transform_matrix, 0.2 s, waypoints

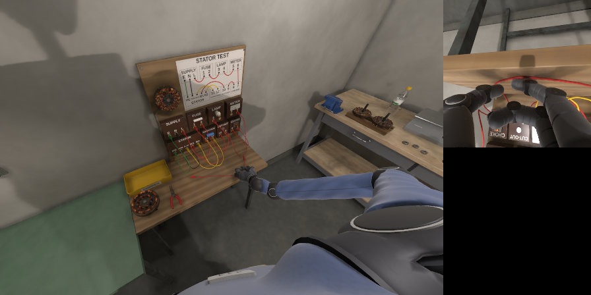R 727 -379 24, 83 -2 -56, 2 100 1, 1, tips 0 -37 170, 15 -2 169, -15 -25 120. Base. Head -20 45. Camera 131 -36 932, 66 -23 -71, -34 -94 0
matrix: -0.555 0.024 0.831 0.727 0.019 1.000 -0.017 -0.379 -0.831 0.007 -0.556 0.024; gripper: 0.001; thumb: 0.000 -0.037 0.170; index: 0.015 -0.002 0.169; middle: -0.015 -0.025 0.120
base: 0.000 0.000 0.000
head: -0.342 0.792

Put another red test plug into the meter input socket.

matrix: -0.549 0.095 0.830 0.725 0.058 0.995 -0.076 -0.382 -0.834 0.006 -0.552 0.036; gripper: 0.000
